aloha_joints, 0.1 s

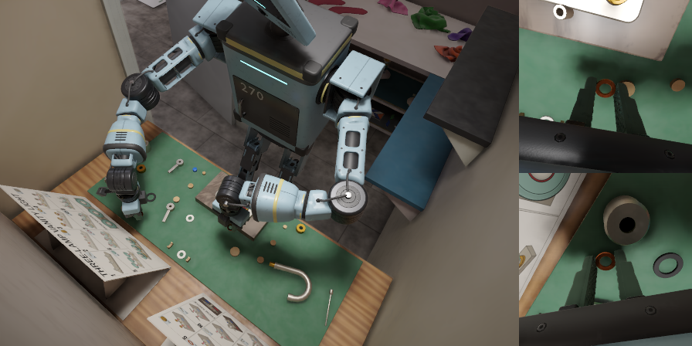R joints 81 21 -85 60 74 -77 81, 572 -180 43, 1 0 -100, -67 -74 -1, 23. L joints 89 32 -95 101 76 -80 71, 439 125 101, 1 0 -100, 1 100 0, 22. Torso joints 498. Base. Camera 805 412 1058, -51 -28 -81, -57 82 7
[1.546, 0.550, -1.657, 1.759, 1.320, -1.401, 1.232, 0.20, 1.412, 0.374, -1.484, 1.039, 1.294, -1.345, 1.420, 0.21, 0.498, 0.000, 0.000, 0.000]

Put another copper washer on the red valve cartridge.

[1.563, 0.593, -1.638, 1.951, 1.327, -1.463, 1.370, 0.15, 1.412, 0.373, -1.484, 1.039, 1.294, -1.345, 1.420, 0.15, 0.498, 0.000, 0.000, 0.000]
